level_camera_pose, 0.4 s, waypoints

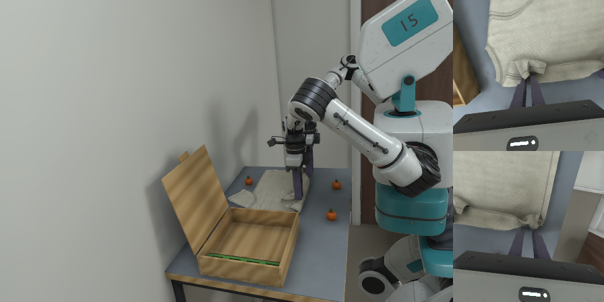R 263 580 1226, 0 100 0, 36 0 93, 21. L 178 576 1032, 0 100 0, 36 0 93, 12. Base. Camera 609, -5 34 94, 99 14 0
R566645557500600500536500593021 L545644508500600500536500593012 B500500500

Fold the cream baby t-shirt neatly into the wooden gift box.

R549645566515599494536500593020 L519645517516599494536500593012
